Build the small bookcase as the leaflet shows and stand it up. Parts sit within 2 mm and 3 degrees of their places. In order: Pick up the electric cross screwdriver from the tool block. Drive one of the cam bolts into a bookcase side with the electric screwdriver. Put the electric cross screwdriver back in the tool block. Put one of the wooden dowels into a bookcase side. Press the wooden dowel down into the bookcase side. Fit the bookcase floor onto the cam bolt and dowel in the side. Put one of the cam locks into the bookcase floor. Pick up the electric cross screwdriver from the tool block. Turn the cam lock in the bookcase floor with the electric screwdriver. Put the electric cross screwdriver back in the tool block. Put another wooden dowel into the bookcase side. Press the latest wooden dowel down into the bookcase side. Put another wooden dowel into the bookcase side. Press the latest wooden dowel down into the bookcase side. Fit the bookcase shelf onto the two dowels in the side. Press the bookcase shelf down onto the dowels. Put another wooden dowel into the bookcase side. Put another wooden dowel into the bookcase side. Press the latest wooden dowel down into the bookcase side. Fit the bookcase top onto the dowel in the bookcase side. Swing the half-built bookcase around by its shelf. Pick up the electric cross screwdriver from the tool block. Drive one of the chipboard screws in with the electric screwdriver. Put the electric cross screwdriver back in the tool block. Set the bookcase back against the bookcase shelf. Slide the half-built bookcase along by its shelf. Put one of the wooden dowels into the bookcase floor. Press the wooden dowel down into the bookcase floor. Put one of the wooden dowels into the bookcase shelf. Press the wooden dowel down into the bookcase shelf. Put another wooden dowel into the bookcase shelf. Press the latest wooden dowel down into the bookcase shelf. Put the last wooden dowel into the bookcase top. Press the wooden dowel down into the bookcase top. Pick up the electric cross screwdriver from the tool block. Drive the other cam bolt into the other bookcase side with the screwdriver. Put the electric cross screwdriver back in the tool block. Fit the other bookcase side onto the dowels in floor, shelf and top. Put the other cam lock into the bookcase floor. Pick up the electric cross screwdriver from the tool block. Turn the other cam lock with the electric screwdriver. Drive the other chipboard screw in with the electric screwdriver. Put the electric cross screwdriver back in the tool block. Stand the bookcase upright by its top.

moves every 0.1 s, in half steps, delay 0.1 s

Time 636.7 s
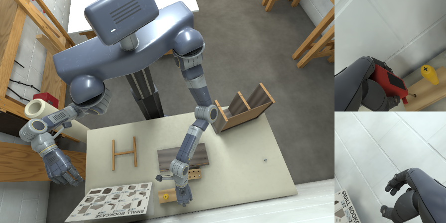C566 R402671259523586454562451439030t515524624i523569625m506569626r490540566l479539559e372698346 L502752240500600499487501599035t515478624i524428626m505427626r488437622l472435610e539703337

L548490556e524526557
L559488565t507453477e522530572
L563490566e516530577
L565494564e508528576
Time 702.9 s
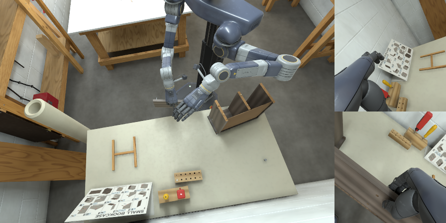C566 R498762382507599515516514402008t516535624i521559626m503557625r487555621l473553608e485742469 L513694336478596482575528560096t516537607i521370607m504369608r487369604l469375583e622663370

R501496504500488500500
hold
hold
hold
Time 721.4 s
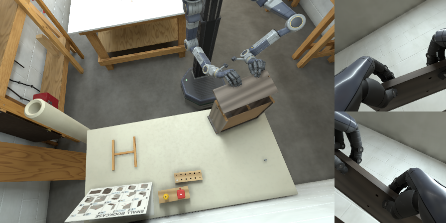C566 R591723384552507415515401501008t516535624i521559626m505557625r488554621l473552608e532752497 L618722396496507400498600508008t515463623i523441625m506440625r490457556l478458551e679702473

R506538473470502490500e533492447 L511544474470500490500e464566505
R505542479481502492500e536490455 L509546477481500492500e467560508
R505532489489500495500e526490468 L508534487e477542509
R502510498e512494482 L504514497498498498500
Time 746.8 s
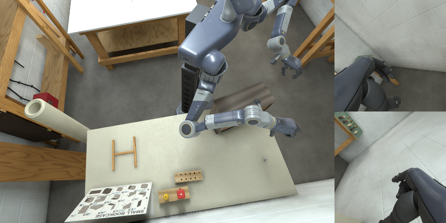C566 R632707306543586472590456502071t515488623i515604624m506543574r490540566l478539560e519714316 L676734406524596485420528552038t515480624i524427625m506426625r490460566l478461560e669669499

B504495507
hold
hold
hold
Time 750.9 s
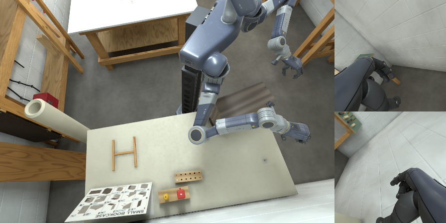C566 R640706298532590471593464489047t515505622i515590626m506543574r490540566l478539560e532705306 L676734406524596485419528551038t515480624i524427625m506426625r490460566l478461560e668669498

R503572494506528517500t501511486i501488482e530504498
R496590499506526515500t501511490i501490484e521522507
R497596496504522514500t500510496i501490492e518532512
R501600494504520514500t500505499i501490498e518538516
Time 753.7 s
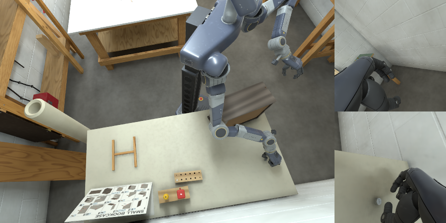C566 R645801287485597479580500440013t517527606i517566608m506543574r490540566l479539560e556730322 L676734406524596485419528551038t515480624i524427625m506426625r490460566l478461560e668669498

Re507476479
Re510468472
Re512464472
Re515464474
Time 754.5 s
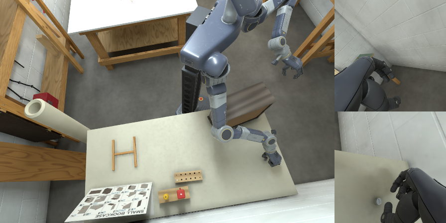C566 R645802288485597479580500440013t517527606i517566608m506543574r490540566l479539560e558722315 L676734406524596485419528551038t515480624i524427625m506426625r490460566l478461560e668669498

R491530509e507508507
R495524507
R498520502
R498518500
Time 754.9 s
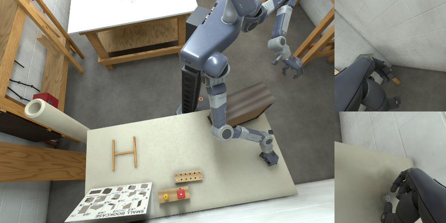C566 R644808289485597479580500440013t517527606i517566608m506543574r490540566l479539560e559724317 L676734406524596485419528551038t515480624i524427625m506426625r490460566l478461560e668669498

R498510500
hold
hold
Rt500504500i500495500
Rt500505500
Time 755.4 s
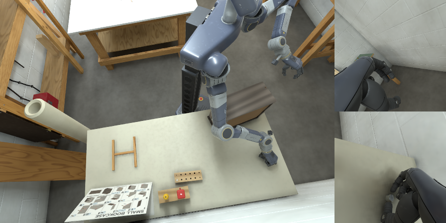C566 R644810289485597479580500440012t517528606i517565608m506543574r490540566l479539560e559725317 L676734406524596485419528551038t515480624i524427625m506426625r490460566l478461560e668669498

Ri500495500
Ri501494500
hold
Rt500502500i501494499
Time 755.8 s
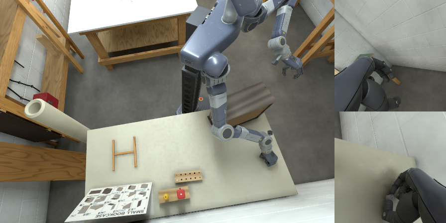C566 R644810289485597479580500440004t517532606i518559609m506543574r490540566l479539560e559725317 L676734406524596485419528551038t515480624i524427625m506426625r490460566l478461560e668669498

Rt500499500i500499499
Rt501502498i501497498m500500498r500500498l500500499
Rt501505497i501495497m500500497r500500497l501500497
Rm500500497
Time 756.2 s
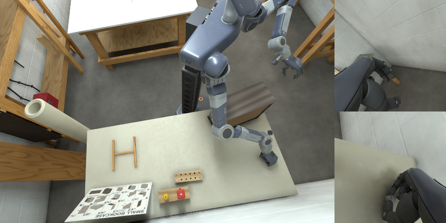C566 R644810289485597479580500440003t518533606i519558608m506544572r490540565l479539558e559725317 L676734406524596485419528551038t515480624i524427625m506426625r490460566l478461560e668669498

Rt501506498i501493497m500500497r500500497l501501497
Rm500500497r500500497l501500497
Rt500505498i501494497m500500497l500500498
Rt500502499i500496498m500500497r500500497l500500498
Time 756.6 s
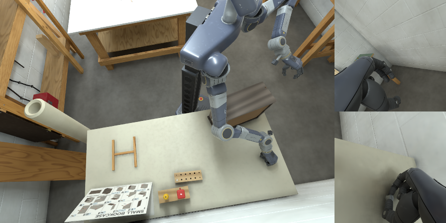C566 R644810289485597479580500440002t518533606i519558608m506544569r490540561l479539555e559725317 L676734406524596485419528551038t515480624i524427625m506426625r490460566l478461560e668669498

Rm500500497l500501498
Rr500501498
R498494500m500501499l500501499
R498490500
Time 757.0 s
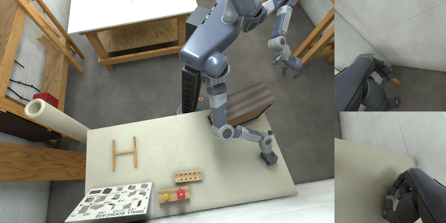C566 R644809289485597479580500440003t518533606i518558608m506544566r490541559l479540553e559725317 L676734406524596485419528551038t515480624i524427625m506426625r490460566l478461560e668669498

R498486500
R498482502
R498476500t500503498r500501499
R498472500m500500499
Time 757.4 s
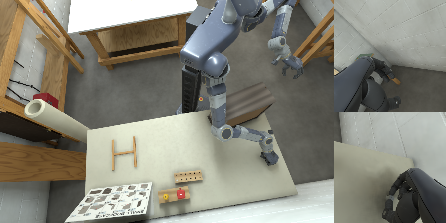C566 R644806289485597479580500440003t518533606i518558608m506544566r490541558l478541553e558724316 L676734406524596485419528551038t515480624i524427625m506426625r490460566l478461560e668669498

R498470500i501495497
R498472502r500501499
R498484500m500500499l500501499
R498494500
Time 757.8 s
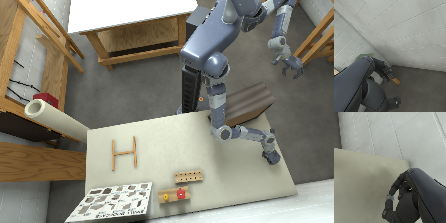C566 R644801289485597479580500440003t518533606i518558608m506544565r490542557l478541552e556722315 L676734406524596485419528551038t515480624i524427625m506426625r490460566l478461560e668669498

hold
hold
R495482505509500493500 L498478500t500503500i500497500m500497500
R493464511517500488500e466488486 L498458500
R489450512522500481500e453484484 L496452501
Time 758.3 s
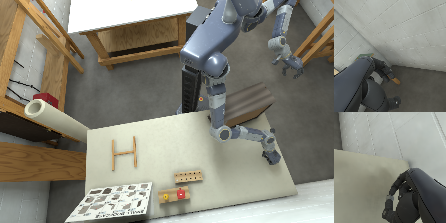C566 R644798289488598484580500440003t518533606i518558608m506544564r490542557l478542552e552721313 L676731406524596485419528551041t515481624i524425625m506425625r490460566l478461560e667666499

R488444514527500478500e448484487 L494458501e491480509
R489442512529502478500i501494497m500500499r499501499e448484489 L496474501e497496506
R493442509529502478500t500504498l500500499e457484492
R499442504529500478500e462482491
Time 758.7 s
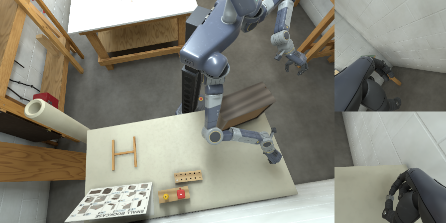C566 R642786293504600503580499439003t518533606i518558608m506545564r490543557l478542552e541718311 L676724406524596485419528551044t515483624i524424625m506423625r490460566l478461560e666663500

R502442500529500476500i501493497e469482492 L500500502
R502442500529502476500e471484496
R500442500529502478500
R496444503529500478500
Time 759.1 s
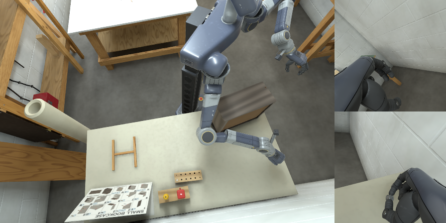C566 R643774294521595524579498438003t518533606i518558609m506544563r490543556l478542551e534714310 L676724406524596485419528551044t515483624i524424625m506423625r490460566l478461560e666663500

R494444503529502476500
R495446505529502476500
R493446509531500478500
R491446511531500478500
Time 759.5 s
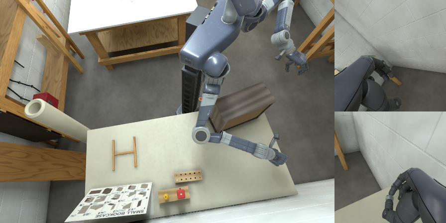C566 R643761295537582543578498437003t518533606i518558609m506544563r490543556l478542551e528718314 L676724406524596485419528551044t515483624i524424625m506423625r490460566l478461560e666663500

R488446516529502478500e481522521
R485446520529502476500t500505497i502493496e479524523
R483446522529500476500
R480446529529500478500
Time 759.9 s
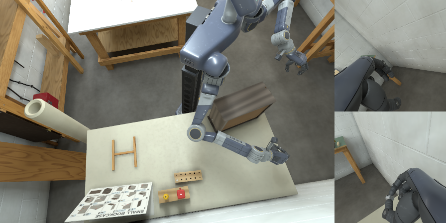C566 R641749299551563559577498436003t518533606i519558609m506544563r490543556l478542551e524723319 L676724406524596485419528551044t515483624i524424625m506423625r490460566l478461560e666663500

R477446537529500478500
R476448544529502478500
R476450546527502478500
R477458541524500481500e483524541
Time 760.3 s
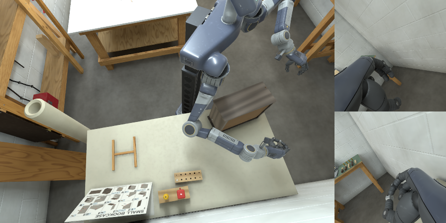C566 R637736307560539570576499435003t517534606i520558609m506544563r490543556l478542551e519731329 L676724406524596485419528551044t515483624i524424625m506423625r490460566l478461560e666663500

R482468531518500485500
R490482517509500493500i500492495
Rt501506497
hold
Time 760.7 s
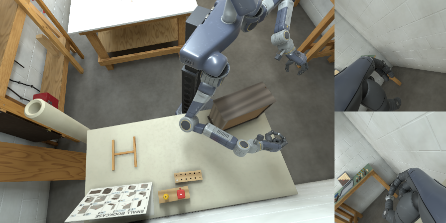C566 R634730313563526573576500434003t517534606i518558609m506544563r490543556l478542551e517733333 L676724406524596485419528551044t515483624i524424625m506423625r490460566l478461560e666663500

R498500500500498500500t500503498i501494497m500501499
R498498500t500502499i501496498m500501500l501500501
Rm500500502r500499501
Rr500499502l501499502
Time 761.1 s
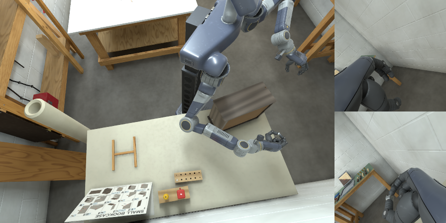C566 R634730313563526573576500435003t518533606i518558609m506545563r490543556l478542551e517733333 L676724406524596485419528551044t515483624i524424625m506423625r490460566l478461560e666663500

Rm500499502 Le501524508
Le502546512
Ri501495497 Le502552512
hold
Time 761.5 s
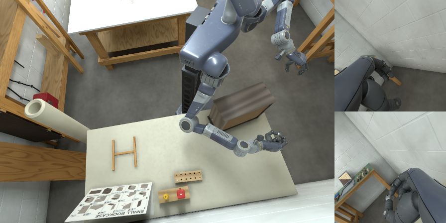C566 R634730313563526573576500435003t518533606i519558609m506544565r490542558l478541553e517733333 L676724406524596485419528551044t515483624i524424625m506423625r490460566l478461560e666671502

Rt500503498
Rr500500499l500500499
Rm500500499
hold
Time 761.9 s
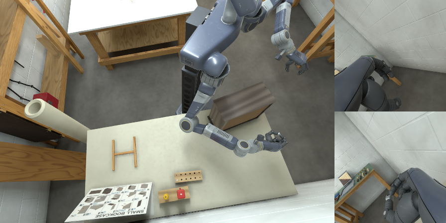C566 R634730313563526573576500435003t518533606i519558609m506544565r490542558l478541552e517733333 L676724406524596485419528551044t515483624i524424625m506423625r490460566l478461560e666671502

Rr500501499l500501499
Rm500501499 B498501497
B490503489
B478507476
B467511462
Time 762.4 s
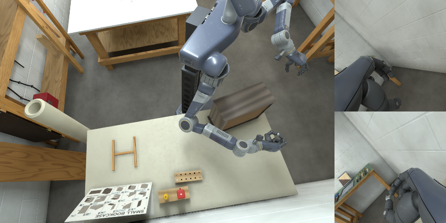C566 R631731312564526572575500434003t518533606i519558609m506545564r490543557l478542551e510733338 L674725405523596485420528553044t515483624i524424625m506423625r490460566l478461560e665671502

R489492510500502498500 B457515450
L493496509 B449519442
R499498506 B444521436
B442522433
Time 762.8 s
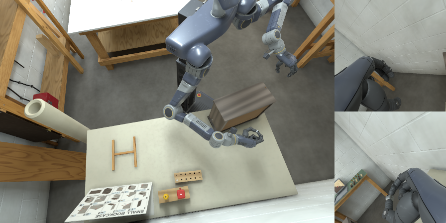C566 R597730320575525561563500422003t518533606i519558609m506545564r490543557l478542551e482733366 L655724404521596481430529565044t515483624i524424625m506423625r490460566l478461560e663671501

B442522432
B444522434
B448519439
B455516448
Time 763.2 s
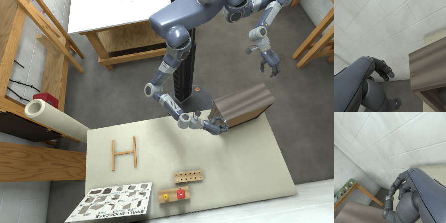C566 R560730336586525544545500411003t518533606i519558609m506545564r490543557l478542551e456733404 L633724407517596477444529578044t515483624i524424625m506423625r490460566l478461560e660671500

B463513458
B474509470
B486505483
hold
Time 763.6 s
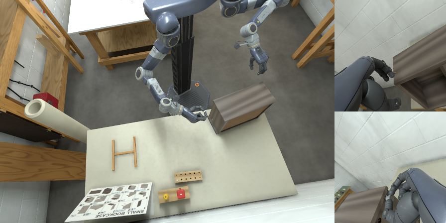C566 R539730350591526533535499406003t518533606i519558608m506545564r490543557l478542551e446733424 L621724412514596475454529584044t515483624i524424625m506423625r490460566l478461560e659671499

hold
R501502496500498500500
hold
hold
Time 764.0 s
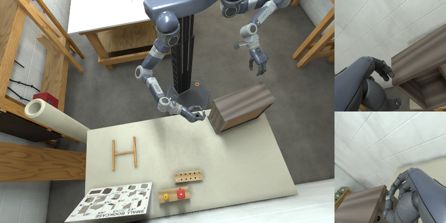C566 R540731348590526534535500406003t518533606i519558608m506545564r490543557l478542551e447733423 L621725409514596475454528584044t515483624i524424625m506423625r490460566l478461560e659671499

hold
hold
hold
hold
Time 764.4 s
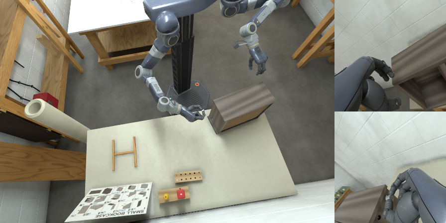C566 R539730349591526534535499406003t518533606i519558608m506545564r490543557l478542551e447733424 L621724411514596475454529584044t515483624i524424625m506423625r490460566l478461560e659671499

hold
R512514511 L481502480504510499500
R527530521 L462504459508520501500
R542546527 L449508438510528503500e496488428
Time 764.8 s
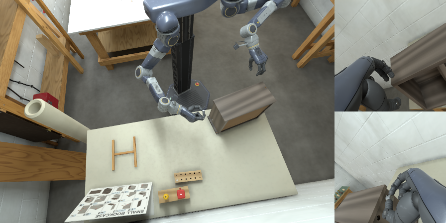C566 R541732350590526534535499406003t518533606i519558608m506545564r490543557l478542551e448735425 L618725407513596477458527587044t515483624i524424625m506423625r490460566l478461560e659671493

R548554528 L442510427512534502500e489484417
R550556530 L438510426514536502500e485486415
R548554530500502502500 L436510426514534502500e481490416
R540544527 L438510426514534502500
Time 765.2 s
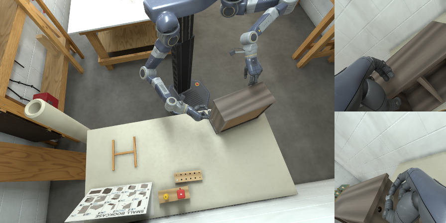C566 R552744356591526534535500406003t518533606i519558608m506545564r490543557l478542551e455741429 L605728392506599485481516597044t515483624i524424625m506423625r490460566l478461560e655668475

R529532522 L438508426515534504500
R516518512500500500500 L438508426513536504500e465504422
L440510427512534502500e462506424
R498498502 L449508438510528503500e461514433
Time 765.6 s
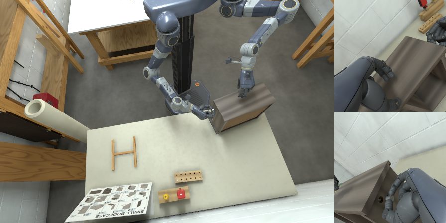C566 R558750359591526533534500406003t518533606i519558608m506545564r490543557l478542551e458743432 L591730375501600495507505600044t515483624i524424625m506423625r490460566l478461560e647668457

L460506455506522503500e469518452
L479502477502512502500e482512474
L496500497500504500500e493502491
hold
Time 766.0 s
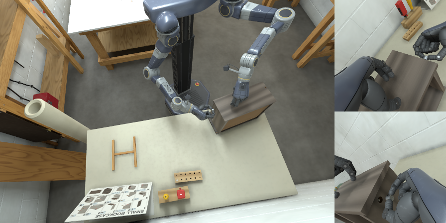C566 R557750359591526533535500406003t518533606i519558608m506545564r490543557l478542551e458743432 L584731366500600500520500598044t515483624i524424625m506423625r490460566l478461560e643670450

hold
hold
hold
R511500507
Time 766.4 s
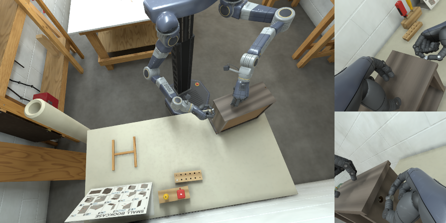C566 R557750359591526533535500406003t518533606i519558608m506545564r490543557l478542551e458743431 L584731367500600500520500598044t515483624i524424625m506423625r490460566l478461560e643670450

R520500511
R520500511
R515498508e501496492
hold
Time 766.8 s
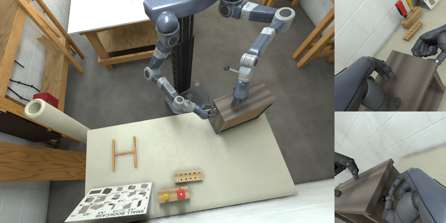C566 R561751361591526533535500406003t518533606i519558608m506545564r490543557l478542551e459744431 L584731367500600500520500598044t515483624i524424625m506423625r490460566l478461560e643670451

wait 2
L498498502
R501498504
R503498504
R505498505
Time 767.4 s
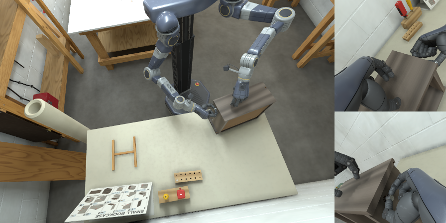C566 R562750361591526533535500406003t518533606i519558608m506545564r490543557l478542551e459743431 L584731367500600500520500598044t515483624i524424625m506423625r490460566l478461560e643670450

R505498505
R505500505
R503500504
hold
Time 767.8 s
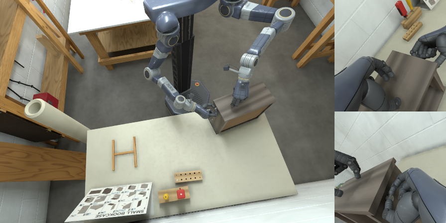C566 R563751361591526533535500406003t518533606i519558608m506545564r490543557l478542551e459744431 L584731367500600500520500598044t515483624i524424625m506423625r490460566l478461560e643670450

hold
R500498502
hold
R503498504
hold
R503498506
R503498504
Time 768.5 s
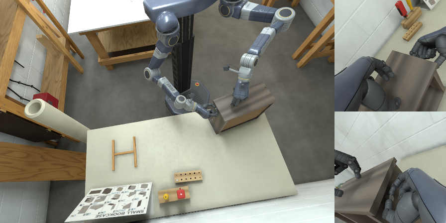C566 R563750361591526533535500406003t518533606i519558608m506545564r490543557l478542551e459744430 L584731367500600500520500598044t515483624i524424625m506423625r490460566l478461560e643670450

hold
hold
hold
Rt500502499i500497499 L503510504
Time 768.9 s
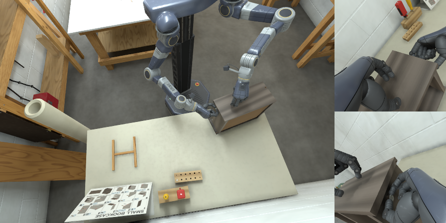C566 R563750362591526533535500406003t517533606i519558608m506545564r490543557l478542551e459744430 L584731367500600500520500598044t515483624i524424625m506423625r490460566l478461560e643670450

Rt500499500i500499500 L503522504
R498500502t500498500i500502500 L503524504
R496500503t500497500i500503499 L500518502
R496498501t500496500i500504500 L500516502
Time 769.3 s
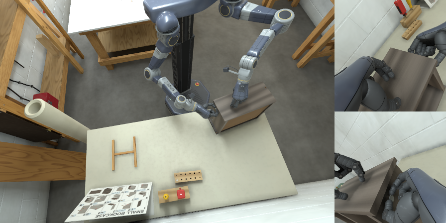C566 R563751361591526533534500406006t517531606i519559608m506545564r490543557l478542551e459744431 L585736367500600500520500598044t515483624i524424625m506423625r490460566l478461560e643673450

R494498501i499506500m500499503r500500502l500499501 L500516502
R492500499t500499500i499504500m500499505r500498503l500500503 L501522504
R490500499m500500506r500496504l500499504 L501526504
R489504510m500500506r500498504 L503528504
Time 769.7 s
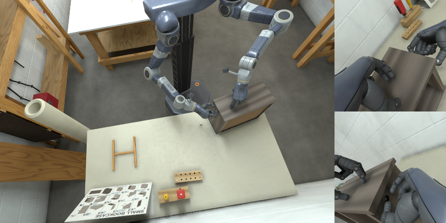C566 R561750361591526533534500406011t517529606i518564608m506544568r490541560l478541554e459743431 L584736367500600500520500598045t514483624i524424625m506424625r490460566l478461560e643674450

R490506519m500499505l501498504
R498504516m500499504r500500502 Lt502499501i500500501m501500501
R505502509m500500502r500500502l501499503
R511500505m500500501r500500502
